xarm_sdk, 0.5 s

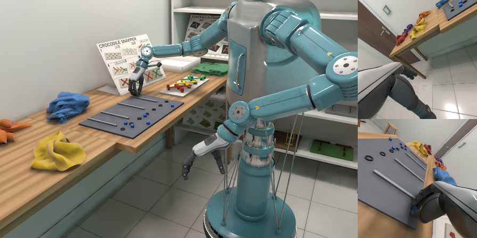R 538 -386 25, 0 0 -100, 72 69 0, 7, tips 15 37 124, 24 58 125, 7 59 125. L 348 400 27, 0 0 -100, -100 0 0, 96, tips 15 12 123, 21 -106 124, 4 -106 125. Base. Camera 540 1181 569, -13 -90 -41, -99 14 0
right.set_servo_cartesian([537.9, -385.7, 24.9, 179.9, -0.1, 133.7])
right.set_gripper_position(64)
right.move_thumb(15.0, 36.5, 123.9)
right.move_index(24.1, 58.2, 125.3)
right.move_middle(6.7, 59.2, 125.1)
left.set_servo_cartesian([348.1, 399.7, 27.4, 180.0, 0.0, -90.0])
left.set_gripper_position(850)
left.move_thumb(15.2, 12.0, 123.1)
left.move_index(21.2, -105.6, 124.2)
left.move_middle(4.1, -106.2, 125.3)
base.move(0.0, 0.0, 0.0)

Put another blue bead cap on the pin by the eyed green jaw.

right.set_servo_cartesian([524.3, -409.8, 63.8, 179.8, -0.1, 133.8])
right.set_gripper_position(0)
right.move_thumb(16.0, 44.6, 122.3)
right.move_index(23.2, 53.3, 123.7)
right.move_middle(5.7, 55.2, 123.1)
left.set_servo_cartesian([348.3, 399.8, 27.4, 180.0, 0.0, -90.0])
